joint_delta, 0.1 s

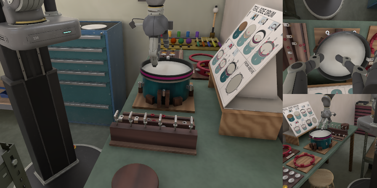R joints -16 32 24 114 -25 42 -81, 446 312 194, -3 7 -100, -48 87 7, 33, tips 0 -30 176, 30 125 157, 0 27 178, -30 124 157. Torso joints 891. Base. Camera 954 -342 468, -59 65 -47, 75 66 -2

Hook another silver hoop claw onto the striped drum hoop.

R562495499517500500385500t500500500i500500500m500500500r500500500 B500500500
